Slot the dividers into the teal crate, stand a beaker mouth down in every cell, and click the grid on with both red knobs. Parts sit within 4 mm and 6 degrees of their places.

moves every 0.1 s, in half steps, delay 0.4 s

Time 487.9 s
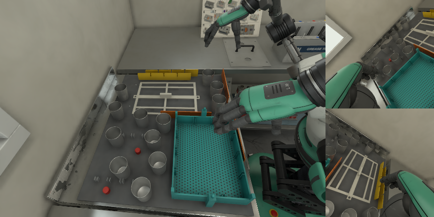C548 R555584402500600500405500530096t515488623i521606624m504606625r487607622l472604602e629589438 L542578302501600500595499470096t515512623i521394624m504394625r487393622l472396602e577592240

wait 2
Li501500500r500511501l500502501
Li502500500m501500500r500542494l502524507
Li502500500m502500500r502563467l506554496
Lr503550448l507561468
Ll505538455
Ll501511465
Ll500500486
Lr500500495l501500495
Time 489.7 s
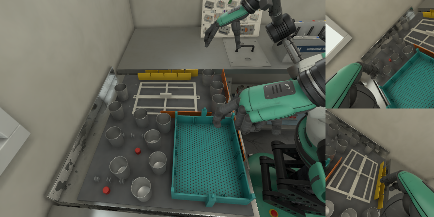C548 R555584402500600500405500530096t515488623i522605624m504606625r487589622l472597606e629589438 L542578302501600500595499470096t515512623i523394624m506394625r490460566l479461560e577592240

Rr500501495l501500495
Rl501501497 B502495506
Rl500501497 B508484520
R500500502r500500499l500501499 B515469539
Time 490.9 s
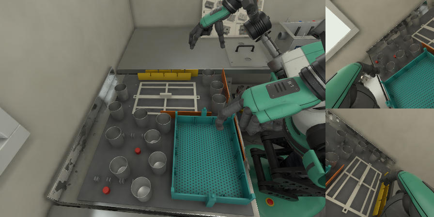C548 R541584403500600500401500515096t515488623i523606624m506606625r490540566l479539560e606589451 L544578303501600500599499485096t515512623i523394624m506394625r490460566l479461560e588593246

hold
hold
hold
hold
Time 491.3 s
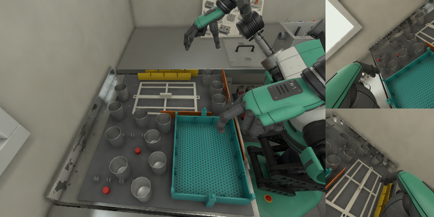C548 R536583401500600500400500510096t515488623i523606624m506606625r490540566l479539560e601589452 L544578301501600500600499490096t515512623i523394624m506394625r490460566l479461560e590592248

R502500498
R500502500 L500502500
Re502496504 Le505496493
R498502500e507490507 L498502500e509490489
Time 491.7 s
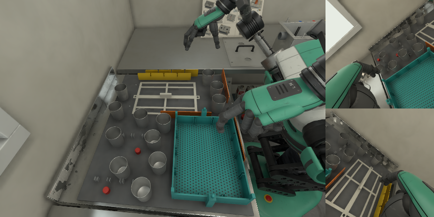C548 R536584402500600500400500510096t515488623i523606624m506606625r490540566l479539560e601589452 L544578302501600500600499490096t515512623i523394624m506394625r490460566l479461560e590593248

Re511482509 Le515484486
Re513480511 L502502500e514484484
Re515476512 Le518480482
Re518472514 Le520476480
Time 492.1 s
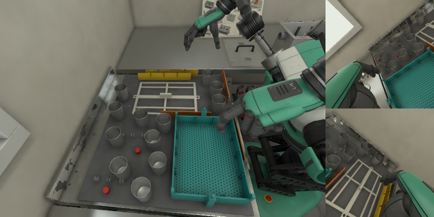C548 R536584402500600500400500510096t515488623i523606624m506606625r490540566l479539560e601589453 L544578301501600500600499490096t515512623i523394624m506394625r490460566l479461560e590593247

Re520470514 L500502500e524472479
Re522468514 Le526472479
Re521466512 Le526470481
Re519466510 Le524470483
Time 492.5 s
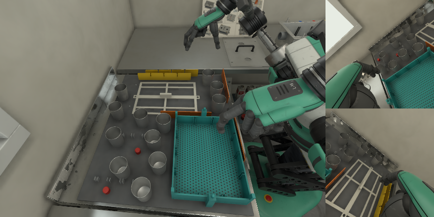C548 R536584402500600500400500510096t515488623i523606624m506606625r490540566l479539560e604585455 L544578301501600500600499490096t515512623i523394624m506394625r490460566l479461560e593589244

Re519468510 Le522470484
Re519466510 Le525468485
R502500500e519464508 Le525466485
Re519464508 L502500500e525464485
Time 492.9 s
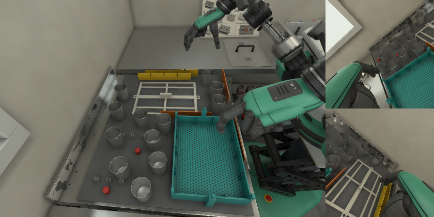C548 R536584402500600500400500510096t515488623i523606624m506606625r490540566l479539560e608578457 L544578301501600500600499490096t515512623i523394624m506394625r490460566l479461560e598583240

Re519462506 L502498500e525464487
R500500500e517466504 Le521468490
Re512474503 Le515476492
R500498502e508480503 Le512482495
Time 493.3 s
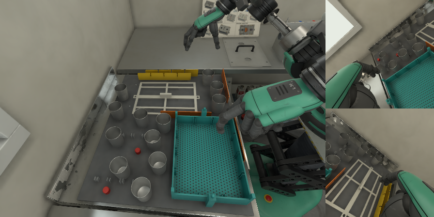C548 R536584402500600500400500510096t515488623i523606624m506606625r490540566l479539560e612571459 L544578301501600500600499490096t515512623i523394624m506394625r490460566l479461560e603577237

Re506486501 L500498500
R502496500
R502498500
L500496500
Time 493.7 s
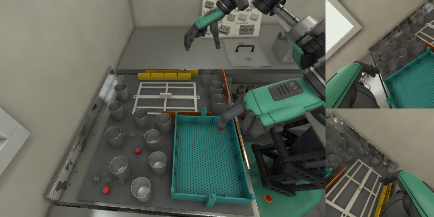C548 R536584402500600500400500510096t515488623i523606624m506606625r490540566l479539560e615565460 L544578301501600500600499490096t515512623i523394624m506394625r490460566l479461560e607570235

hold
hold
hold
hold
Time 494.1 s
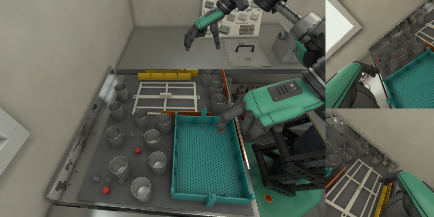C548 R536584402500600500400500510096t515488623i523606624m506606625r490540566l479539560e616563460 L544578301501600500600499490096t515512623i523394624m506394625r490460566l479461560e608569235

hold
R500500496496502498500
R501502490490504497500
R502504482479506496500e502502504
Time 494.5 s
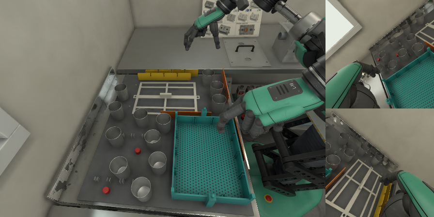C548 R536584402500600500400500510096t515488623i523606624m506606625r490540566l479539560e616563460 L544578301501600500600499490096t515512623i523394624m506394625r490460566l479461560e608569235

R503504474471508495500e505502506
R503504468461512494500e507504507
R504506459453516491500e505510508
R503502453444520486500e503514508
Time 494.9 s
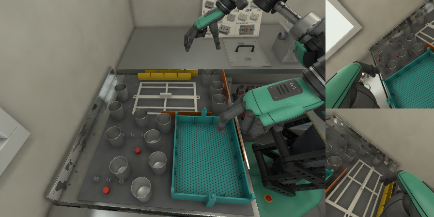C548 R536584400501600495401502511096t515488623i523606624m506606625r490540566l479539560e616563460 L544578301501600500600499490096t515512623i523394624m506394625r490460566l479461560e608569235

R503494449436524480500e503514508
R503484447427528475500e507516511
R501474448421534470500e509518513
R497462450414538465500e507518511
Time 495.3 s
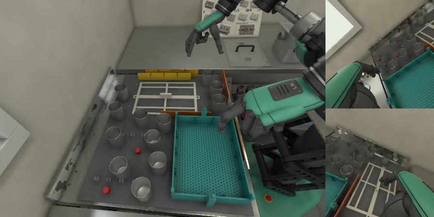C548 R537585392505594467402511519096t515488623i523606624m506606625r490540566l479539560e617564461 L544578301501600500600499490096t515512623i523394624m506394625r490460566l479461560e608568235

R490450459407544455500e509520513
R483440472400546446500e509522513
R474430487395548438500e512526515
R468424501390548431500e511524513
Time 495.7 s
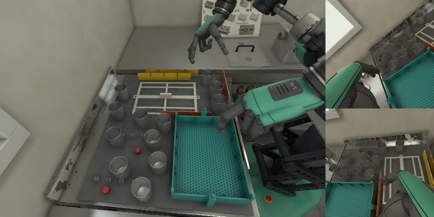C548 R537581380508565424412540525096t515488623i523606624m506606625r490540566l479539560e618567463 L544578301501600500600499490096t515512623i523394624m506394625r490460566l479461560e608568235

R459422516385548421500e509524513
R456424525383542414500e507518511
R458428524380534406500e503518506
R464436518377526400500e498510502
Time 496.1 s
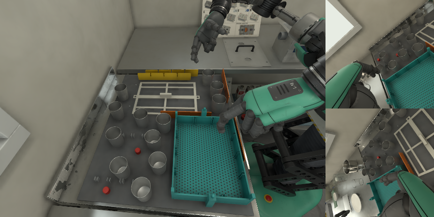C548 R533566373491500400443582505096t515488623i523606624m506606625r490540566l479539560e619571466 L544578301501600500600499490096t515512623i523394624m506394625r490460566l479461560e608568235

R468450505379516394500e494508499
R472470497380508392500e489504495
R473490493384504389500e485508493
R473510495386504385500e487506493
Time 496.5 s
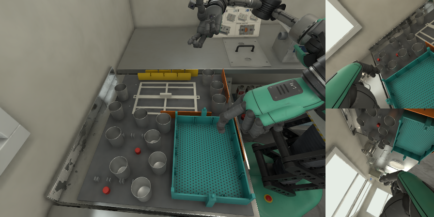C548 R522549379447448433491582443096t515488623i523606624m506606625r490540566l479539560e621575467 L544578301501600500600499490096t515512623i523394624m506394625r490460566l479461560e608568235

R473534493387506383500e483508492
R473548495394514388500
R474574501413524396500
R479578510437534412500
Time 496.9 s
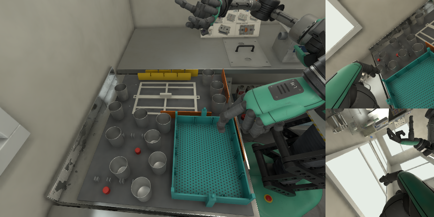C548 R515544381411463473522517404096t515488623i523606624m506606625r490540566l479539560e619576467 L544578301501600500600499490096t515512623i523394624m506394625r490460566l479461560e609568235

R490582517458538424500e485508491
R501584526469540431500e485512491
R509580533475540434500e489506493
R517572545478542438500e493500495
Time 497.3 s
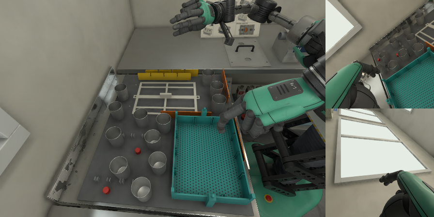C548 R509559381406533489487436424096t515488623i523606624m506606625r490540566l479539560e615577465 L544578301501600500600499490096t515512623i523394624m506394625r490460566l479461560e608569235

R526560554480542442500e498506500
R532546559481542448500e500502500
R536538561483540451500e502502502
R540530560485538455500e504502504
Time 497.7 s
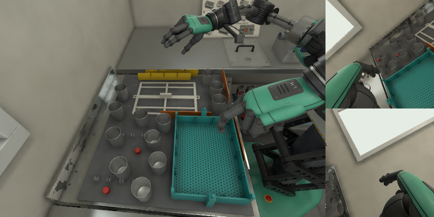C548 R510577387431572500438440449096t515488623i523606624m506606625r490540566l479539560e613579463 L544578301501600500600499490096t515512623i523394624m506394625r490460566l479461560e608568235

R542526554488534459500e504502504
R543520548488532463500e504502504
R540514540491528467500e502502502
R539514532493522471500
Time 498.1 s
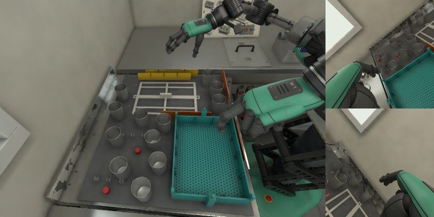C548 R518587399461592504410463477096t515488623i523606624m506606625r490540566l479539560e613579463 L544578301501600500600499490096t515512623i523394624m506394625r490460566l479461560e609568235

R535508525496518476500
R528506519496514480500
R522504514496510484500
R515502511499506490500
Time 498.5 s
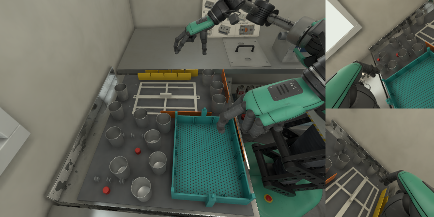C548 R527592408486599502401486500096t515488623i523606624m506606625r490540566l479539560e614580464 L544578301501600500600499490096t515512623i523394624m506394625r490460566l479461560e608568235

R509500505500504496500
hold
hold
hold
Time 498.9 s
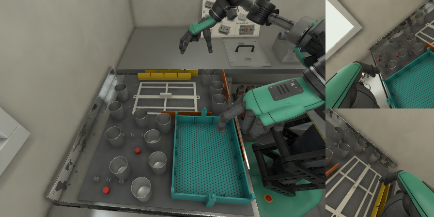C548 R533594412499600500400499509096t515488623i523606624m506606625r490540566l479539560e615580465 L544578301501600500600499490096t515512623i523394624m506394625r490460566l479461560e608568235

R495506507500508500500t500505501i500492501m500495500
R488516517500518500500t500510501i500486501m500489500
R479530530502534500500t500511501i500486501m500488500
R472540539502548500500t500513500i501489500m500488500
R466546546502558502500t500512500i501489500m500488500
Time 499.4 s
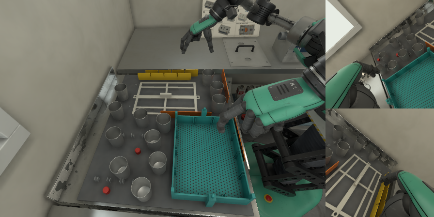C548 R534594412500600500401500510096t515488623i523605624m506606625r490540566l479539560e615580465 L544578301501600500600499490096t515512623i523394624m506394625r490460566l479461560e608568235

R463550548502560502500t500512500i500489500m500488500
R463550550502562502500t500513500i500489500m500488500
R463550550502562502500t500512500i500488500m500488500
R463550552502562502500t500510500i500487500m500488500
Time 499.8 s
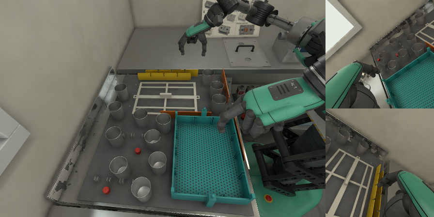C548 R529600419500600501407500536071t515503624i524588626m506591625r490540566l479539560e614581464 L544578301501600500600499490096t515512623i523394624m506394625r490460566l479461560e608568235

R461550552502562502500t500509500i500487500m500488500
R463552552504562502500t500509500i500494500m500488500
R463550550504562502500t500510500i500494500m500495500e457508454
R463550550502562502500t500509500m500494500e456508448
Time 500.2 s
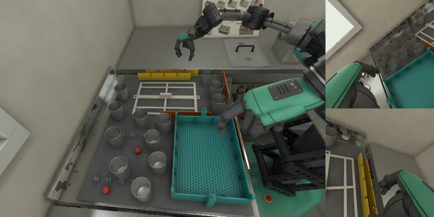C548 R521610429499600502430498571041t515518624i524573626m506576625r490540566l479539560e608583460 L544578301501600500600499490096t515512623i523394624m506394625r490460566l479461560e608568235

R461548550502562502500t500506498i499493498m500496498r500500499l500500499e453510436
R466550546502556502500t500501500i500499500m500498500r500499500e453514432
R470550539502548502500t500503499i500498499m500498499r499500500
R479542528502532502500t501512497i499495498m500495498r500500498l500500498
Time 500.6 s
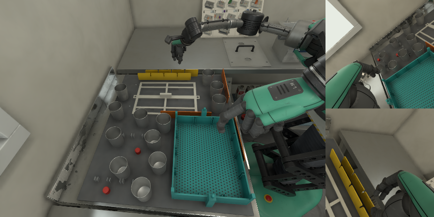C548 R514621439500600504467496594019t515529625i524562626m506564626r490540566l479539560e600586452 L544578301501600500600499490096t515512623i523394624m506394625r490460566l479461560e608568235

R489530515502518502500t500499500i500501500m500501500r500501500l500500501
R497514506t500504499i500499500m500498500r500500499l500500499
Rt499494502i501504502m500503502r500500501l500500501
R500498500500500500500m500501501
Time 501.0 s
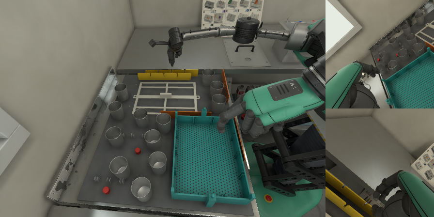C548 R507631448501600505503495600010t515534624i524558625m506560625r490540566l479539559e591589439 L544578301501600500600499490096t515512623i523394624m506394625r490460566l479461560e608568235

R500500500
Ri500501500
hold
R502510500
